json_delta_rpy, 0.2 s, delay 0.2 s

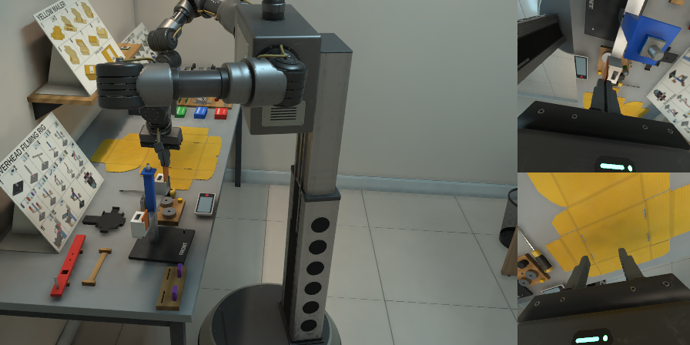R 339 -420 188, 0 0 -100, -36 -93 0, 53. L 363 55 250, -7 -25 -97, 96 -27 0, 2. Base. Camera 338 1418 1002, -16 -85 -50, -99 16 4

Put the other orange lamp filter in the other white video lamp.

{"left": {"position": {"x": 1.0, "y": -5.5, "z": -4.9}, "grip": 0.00}}
